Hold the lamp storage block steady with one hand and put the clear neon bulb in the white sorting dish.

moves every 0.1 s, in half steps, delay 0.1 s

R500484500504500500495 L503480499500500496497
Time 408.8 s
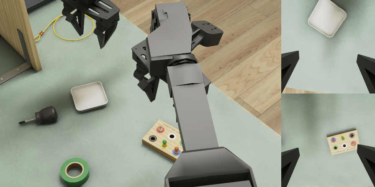C550 R506670380500600498428502570066 L467683443497600500428498570066

R504484500508500502500 L506486494500506493500
R512488500510498506487 L514496485501514491495
R520494502515496509500 L524504472503526488500
R532500505518496513479 L529508457502536485495
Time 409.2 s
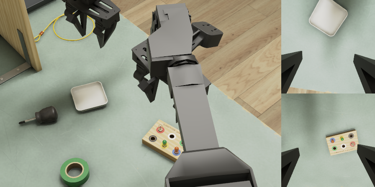C550 R506672380498600499427499568066 L469684443500600501432500573059

R537504508519496514500 L534510448501542482500
R539510509521496515475 L536508445499544478495
R539512512521496515500 L539508447500544477500
R538514514521496515485 L541508448500544477494
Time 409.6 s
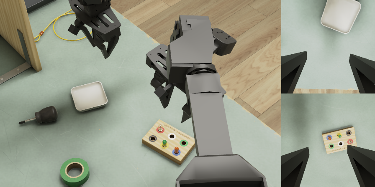C550 R512676382490599506426488566036 L474686435509600500451505587049

R537522516518496516500 L541508448500544477500
R535532516516494517491 L542510446499544478495
R534538518516494517500 L541510448500544477500
R531542519516496517492 L542510450500544477495
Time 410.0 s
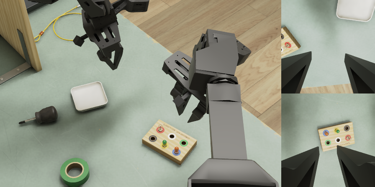C550 R517683384481597513425477562019 L481690428520598497474508596038

R530544520516496517500 L542508450500544477500
R528542519516496517494 L540508449500544477495
R529540518516496517500 L540510449500544477500
R527538517516498517495 L540512449498544476500
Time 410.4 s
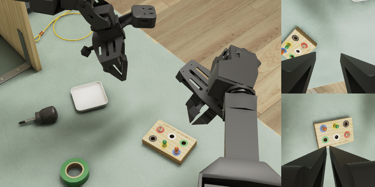C550 R521691387472594519425466557002 L487693421529595492500509600028

R526538518516498517500 L540516449498544476500
R521538520516498517500 L539518451498544476500
R518540520516496517500 L538518453500544477500
R515540518516496517500 L538518453500544477500
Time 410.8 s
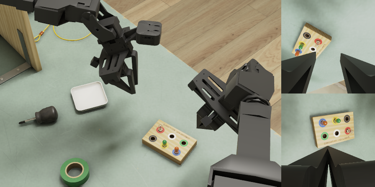C550 R524698390464590525427456552000 L493697415537592484525507596028

R512542519517496515500 L538520457500542477500
R507542519517498515500 L541522464498542476500
R503538518517498515500 L537522471497538477500
R498530515513498513500 L531520479496532479500
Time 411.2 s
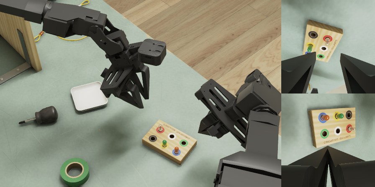C550 R525706392456584530429446546000 L498704409540588475549503587028

R497520512512500512500 L525512489497524482500
R498512511509500508500 L520506498497516486500
R500504507 L514500504498508492500
L510494503499504495500
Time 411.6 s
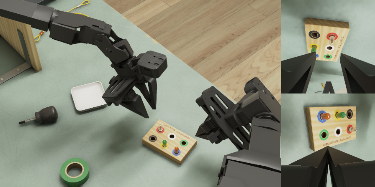C550 R524710393451581533431441543000 L500707407542585469559500581028

hold
R505494503
hold
R502500513 L511482505499500495500
R495510527505500499500 L517482503499502495500
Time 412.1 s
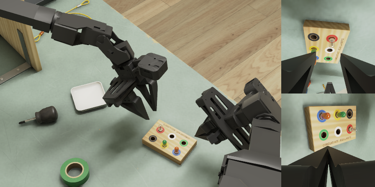C550 R524710394451581533432441543000 L500709407542585469560500580028

R490524532507502497500 L524486503499504495500
R487534529508500495500 L528490503499506495500
R484534523506500494500 L530494504498508496500
R489530514 L527494505
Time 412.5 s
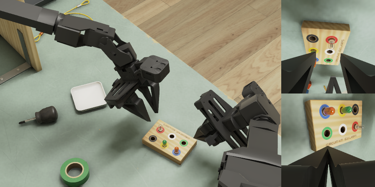C550 R523716396452581534431441543000 L502711407541586468562500578028

R491524506502500497500 L525490506498504496500
R496520500500498496500 L521486504499504495500
R497512498499498497500
R497504498
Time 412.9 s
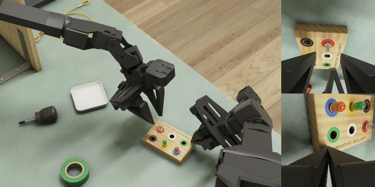C550 R523721397454582534431443544000 L504714407538586466565501576028

hold
hold
L518482494497498493497
L523490486
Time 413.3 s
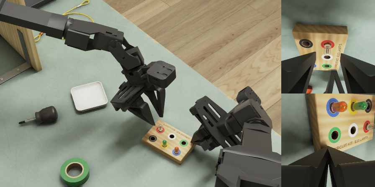C550 R523721397454582534430443544000 L504714407538586466565501576025

L525496482495498492497
L523494481
R497504498 L519490481
L518484483498500492497
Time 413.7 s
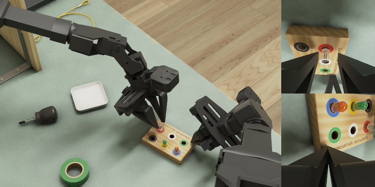C550 R523721397454582534430443544000 L506718406538586466564502577022

hold
L514474488498500492497
hold
L512470491497500493497
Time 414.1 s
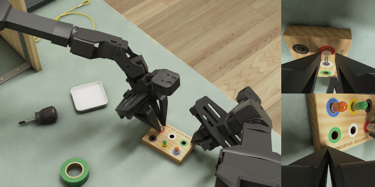C550 R523721397454582534430443544000 L506719405539585466564502577016

hold
L512472491497500493497
L511472493
R497504498499496497500 L511472493500500493497
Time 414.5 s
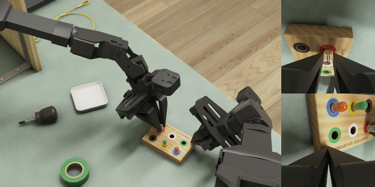C550 R523721397454582534430443544000 L506719405539585465564502577010

hold
hold
hold
L513448494499500490500
L513428494500500488500
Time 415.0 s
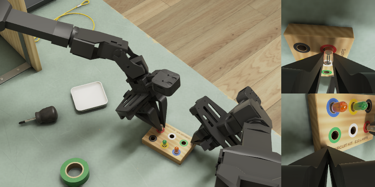C550 R523721397454582534430443543000 L506719405539585465564502577009

L513414494
L512404496
L505396503499500490500
L494396513500500493500
